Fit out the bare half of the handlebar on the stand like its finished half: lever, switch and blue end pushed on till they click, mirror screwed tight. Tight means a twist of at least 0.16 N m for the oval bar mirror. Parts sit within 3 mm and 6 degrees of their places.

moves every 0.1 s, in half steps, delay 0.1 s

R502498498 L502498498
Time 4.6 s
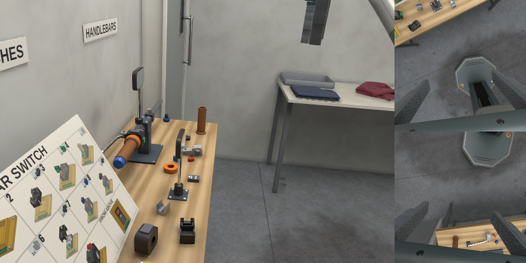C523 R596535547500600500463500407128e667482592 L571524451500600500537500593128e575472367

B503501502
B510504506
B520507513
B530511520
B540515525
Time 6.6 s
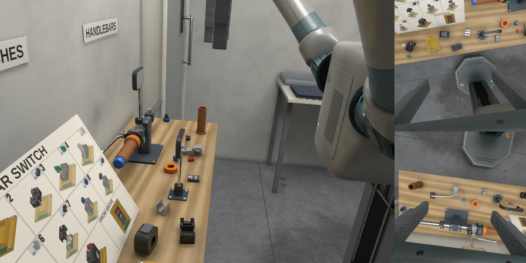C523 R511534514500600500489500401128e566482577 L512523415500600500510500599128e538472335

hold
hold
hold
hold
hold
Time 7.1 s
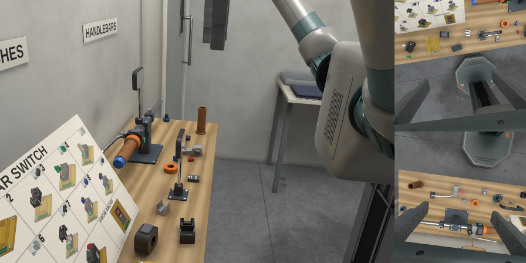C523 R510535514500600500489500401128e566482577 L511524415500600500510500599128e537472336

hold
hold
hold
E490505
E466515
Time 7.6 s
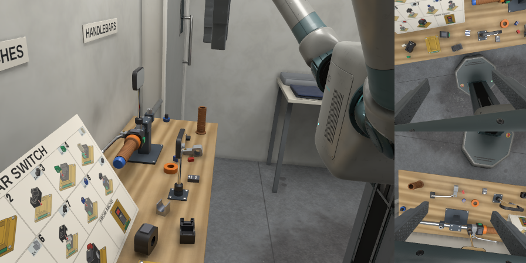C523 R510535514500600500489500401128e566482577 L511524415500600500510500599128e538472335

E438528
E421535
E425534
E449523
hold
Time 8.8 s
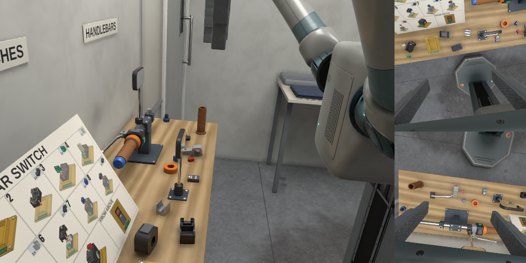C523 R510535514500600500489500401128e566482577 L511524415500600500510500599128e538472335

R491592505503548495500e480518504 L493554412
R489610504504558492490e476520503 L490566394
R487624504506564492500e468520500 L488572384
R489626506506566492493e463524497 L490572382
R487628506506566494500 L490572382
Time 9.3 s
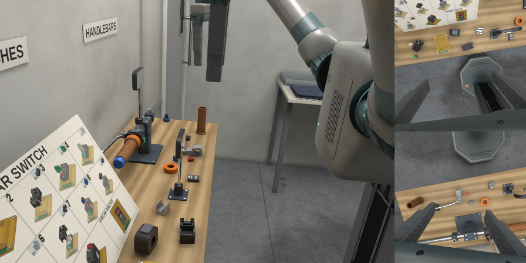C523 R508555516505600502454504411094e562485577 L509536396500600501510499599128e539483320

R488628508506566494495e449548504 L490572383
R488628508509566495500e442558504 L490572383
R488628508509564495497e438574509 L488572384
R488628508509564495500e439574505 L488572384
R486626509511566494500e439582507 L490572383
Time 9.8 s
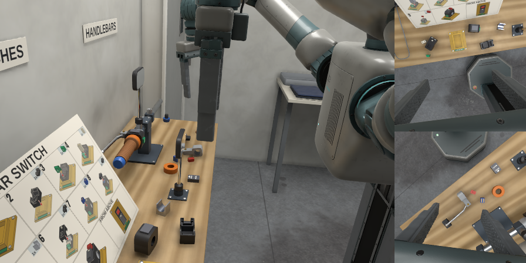C523 R505582517511599504419511442086e552495578 L506551372500600501510499599128e546501301

R488626508511566494500e441576498 L490572383
R488626508513566496500e442582497 L492568387
R488626508513564496500e446584496 L491560404
R488622508513562496500 L495546424
R490604509511554496500e458574494 L496528455
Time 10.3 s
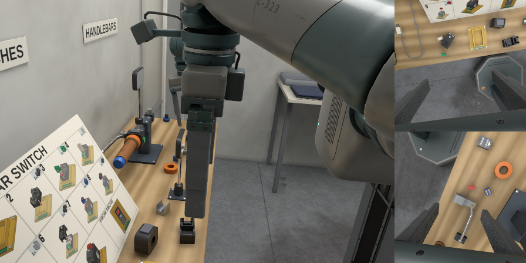C523 R501609518518598505403519487086e540511578 L504566348500600501510499599128e557521288

R492582509510542499500e470566499 L500512479
R495550506506526500500e482550502
hold
R501506502
hold
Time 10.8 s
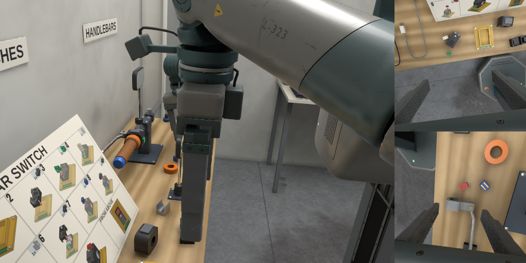C523 R500622520521598506403520512086e534523577 L503568344500600500510500599128e560525285

hold
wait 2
R503498503 L503494503
R505496503
hold
hold
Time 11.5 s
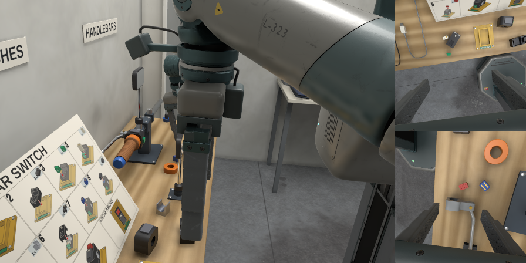C523 R500622520521598506403520511086e534524578 L503568344500600500510500599128e560525286

hold
hold
R505520503
R509542503
R513558507
R513558507
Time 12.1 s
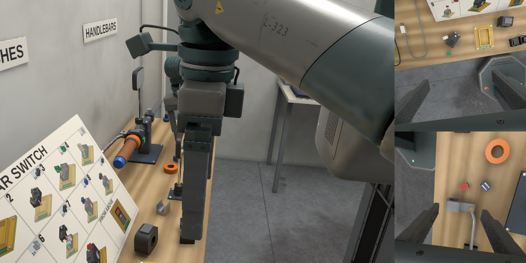C523 R501625520521598506403520511086e534525578 L503568344500600500510500599128e560525286

R512550505
R512540505
R508526504
hold
hold
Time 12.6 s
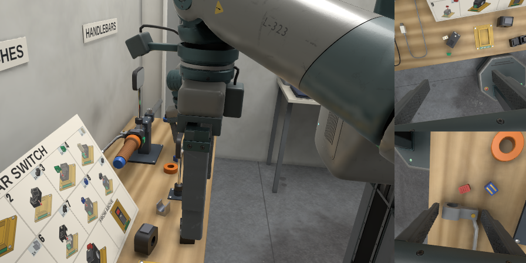C523 R503635521521598506403520511086e533531578 L503568344500600500510500599128e560525286

R503500501499500498460
R503498501499500498460e497498497
R503498501500500500460e496496495
R502498499500500500490e497496497
R502498499500500500490e497498497
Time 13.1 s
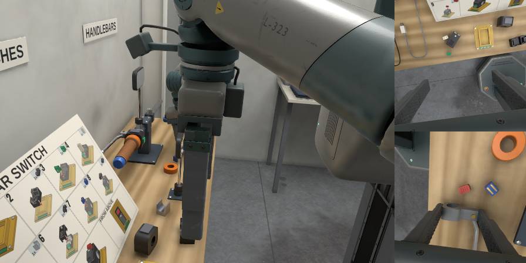C523 R503636521522597506403521511072e533531578 L503568344500600500510500599128e560525286

R503498501500500500490
hold
hold
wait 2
R501470502
R499440509
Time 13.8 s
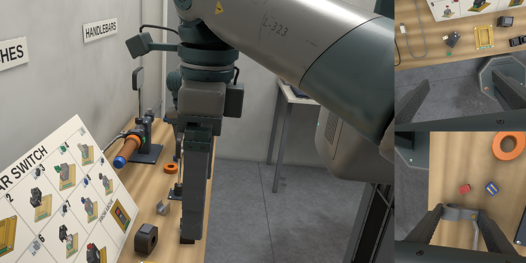C523 R503636521522597506403521511072e533531578 L503568344500600500510500599128e560525286

R492414528499500503500
R487408552
R481408578499500503500e556462537
R477410593499500504500e561466539
R476412604500500506500e565470540
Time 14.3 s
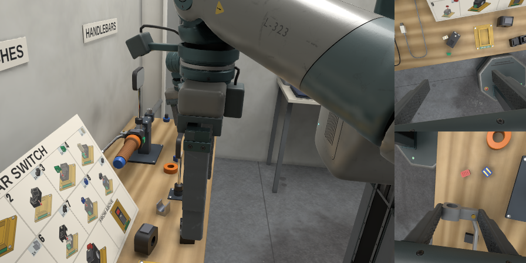C523 R500619530520598505403519511072e540524583 L504568344500600500510500599128e560525286

R479414607498500507500e570478543
R483416610499498509500
R483422612497498511500
R481432617498498513500
R475444621498500513500
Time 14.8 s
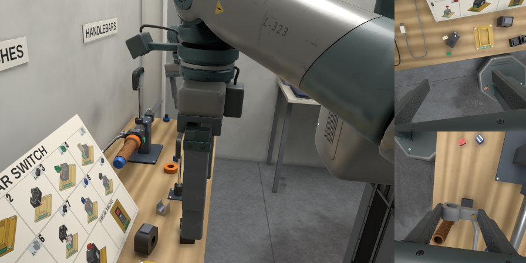C523 R495602552514599503401514510072e556520593 L503568344500600500510500599128e560525286

R466464626499500511500e541508523
R456482625499500511500e519512513
R445502624501500508500e501514504
R438516622501500508500e487518498
R432526616501500508500e470520491
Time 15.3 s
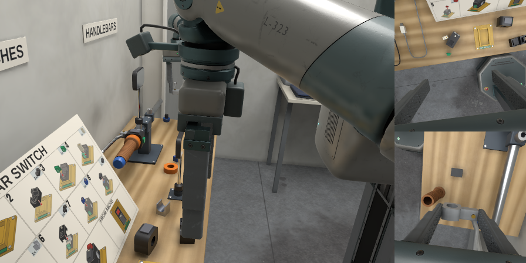C523 R486597578507600501401506510072e565522598 L503568345500600500510500599128e560525286

R425534608501498508500e455524483
R413546582501498508500e434528471
R405556557501498508500e413530458
R408556529502500508500
R425548513
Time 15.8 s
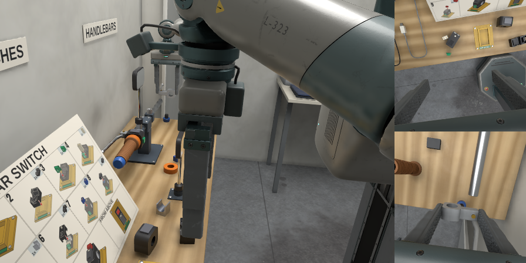C523 R470606597502600499400502509072e555527594 L503568345500600500510500599128e560525286

R453530502
R477514499
hold
hold
R501498497
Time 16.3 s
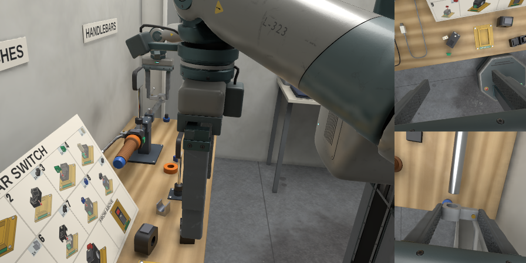C523 R461611598500600501400500509072e546531589 L503568345500600500510500599128e560525286

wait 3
R501496497
hold
R501496497
hold
hold
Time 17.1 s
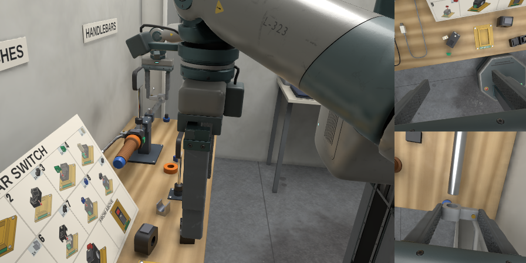C523 R461611597500600501400500509072e545531589 L503568345500600500510500599128e560525286

R503498482
R502498468499500498500
R502498461
R501498464
R500498468499500498500
R500498473
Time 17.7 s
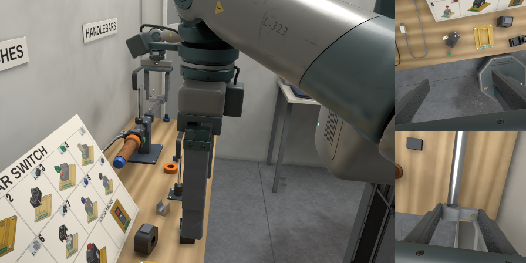C523 R461611592501600500400501509072e545530588 L503568345500600500510500599128e560525286

hold
R503498491
R503496497
hold
hold
